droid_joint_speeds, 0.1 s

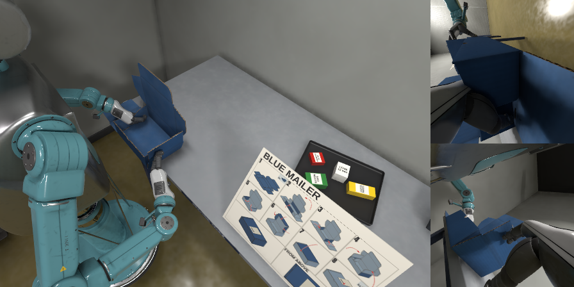R joints -33 27 11 114 131 -55 -122, 297 -203 852, 58 60 -56, 20 57 80, 96, tips 15 -12 123, 21 105 124, 4 106 125. L joints -1 38 -35 124 20 -31 -61, 399 114 802, 79 -1 -61, 1 100 0, 0, tips 17 -36 124, 23 -49 125, 4 -49 123. Torso joints 297. Base. Camera 98 -679 1622, 42 45 -79, 74 -68 1

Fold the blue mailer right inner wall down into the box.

[0.70, 0.30, -0.53, 0.00, -0.29, 0.06, 0.19, 0.00, 0.000, 0.030, 0.006, 0.009, -0.023, 0.008, -0.001, -0.038, 0.000, -0.01, 0.01, 0.01, 0.01, 0.00, 0.00, 0.00, 1.00, 0.000, 0.000, 0.000, 0.000, 0.000, 0.000, 0.000, 0.000, 0.000, -0.002, 0.000, 0.000, 0.00]
